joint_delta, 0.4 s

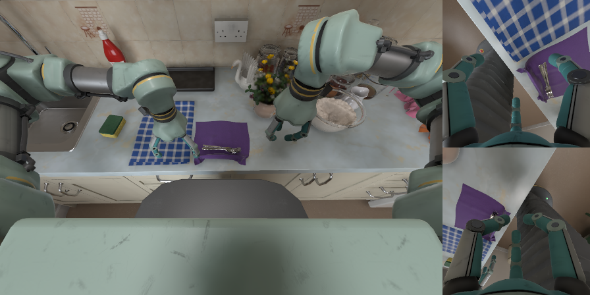R joints 86 42 -73 134 143 -128 -42, 356 -166 1103, 0 0 -100, -100 0 0, 27, tips 0 -21 146, 19 11 146, -19 11 147. L joints 88 38 -93 132 -128 107 59, 361 138 1027, 0 0 -100, 100 -1 0, 118, tips 0 68 147, 58 -34 147, -58 -33 147. Torso joints 464. Base. Head 0 60. Camera 93 0 1482, 50 0 -87, 0 -100 0

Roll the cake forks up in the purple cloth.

R467475488503454508515473t500509496i489494494m512494494 L485483493499482496519471t500489500i485509500m516510500 B500500500
